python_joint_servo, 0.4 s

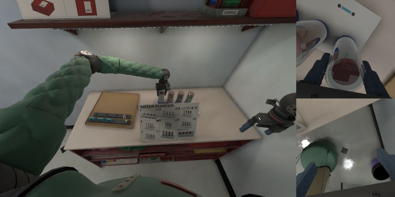R joints 102 99 -112 138 -99 84 -141, 438 -500 316, 0 0 -100, 0 -100 0, 110. L joints 85 19 -109 84 86 -69 -94, 813 -35 150, 0 0 -100, -32 95 0, 57. Torso joints 858. Base. Head 7 47. Camera 140 3 816, 67 8 -74, 12 -99 0
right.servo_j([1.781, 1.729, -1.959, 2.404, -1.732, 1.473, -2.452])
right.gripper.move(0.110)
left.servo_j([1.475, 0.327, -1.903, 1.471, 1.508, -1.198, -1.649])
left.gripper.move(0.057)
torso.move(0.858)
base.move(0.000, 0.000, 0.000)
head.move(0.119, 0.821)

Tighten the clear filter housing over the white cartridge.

right.servo_j([1.782, 1.733, -1.958, 2.406, -1.733, 1.473, -2.454])
left.servo_j([1.476, 0.329, -1.903, 1.472, 1.508, -1.199, -1.658])
left.gripper.move(0.072)
